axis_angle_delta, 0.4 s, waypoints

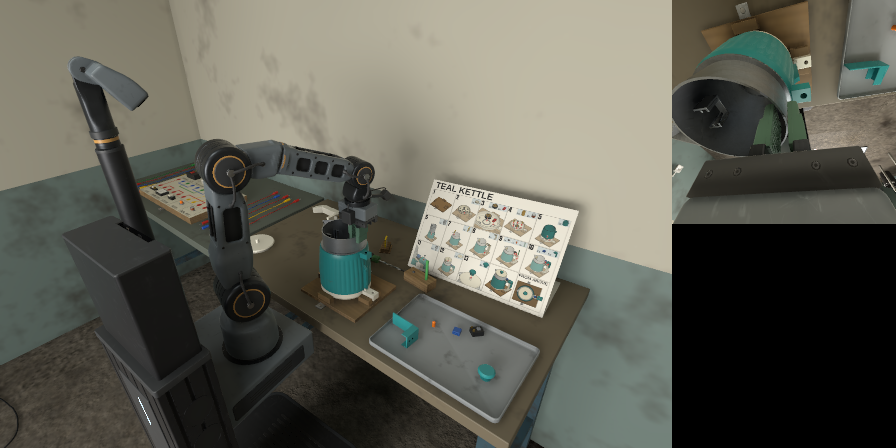R 384 -116 215, 0 1 -100, -9 -100 -1, 12. Base. Camera -334 -654 736, 67 57 -47, 63 -78 -6

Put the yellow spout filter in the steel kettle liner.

position: 3.1 1.1 3.6; rotation: -0.01 -0.02 -1.00 7.4; gripper: 4.2
base: 0.0 0.0 0.0
